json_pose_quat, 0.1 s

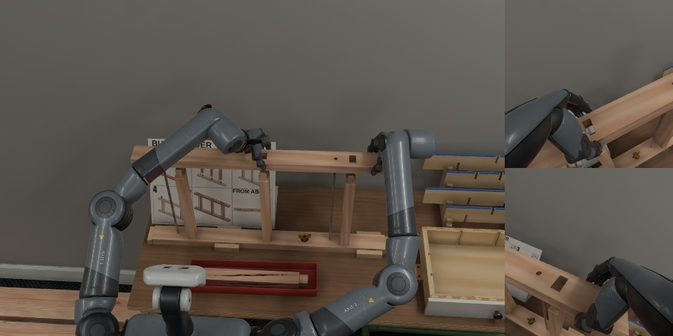R 641 -442 403, -1 37 -93, 100 0 -1, 51, tips 16 12 124, 26 79 125, 6 79 125, -14 43 57. L 637 -133 408, -2 -32 -95, -100 1 1, 51, tips 17 -18 124, 27 -85 124, 6 -85 124, -14 -43 56. Base. Camera -587 -267 1692, 68 9 -73, 8 -100 -5
{"right": {"position": [0.641, -0.442, 0.403], "rotation": [0.135, -0.695, -0.695, -0.130], "gripper": 0.051, "thumb": [0.016, 0.012, 0.124], "index": [0.026, 0.079, 0.125], "middle": [0.006, 0.079, 0.125], "ring": [-0.014, 0.043, 0.057]}, "left": {"position": [0.637, -0.133, 0.408], "rotation": [0.118, 0.694, -0.702, 0.108], "gripper": 0.051, "thumb": [0.017, -0.018, 0.124], "index": [0.027, -0.085, 0.124], "middle": [0.006, -0.085, 0.124], "ring": [-0.014, -0.043, 0.056]}, "base": [0.000, 0.000, 0.000]}

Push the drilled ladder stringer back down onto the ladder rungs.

{"right": {"position": [0.640, -0.442, 0.398], "rotation": [0.135, -0.692, -0.697, -0.130], "gripper": 0.036, "thumb": [0.019, 0.041, 0.118], "index": [0.026, 0.064, 0.122], "middle": [0.006, 0.065, 0.121], "ring": [-0.013, 0.043, 0.057]}, "left": {"position": [0.635, -0.133, 0.405], "rotation": [0.117, 0.694, -0.702, 0.109], "gripper": 0.036, "thumb": [0.021, -0.049, 0.116], "index": [0.028, -0.070, 0.123], "middle": [0.004, -0.069, 0.120], "ring": [-0.013, -0.042, 0.056]}}
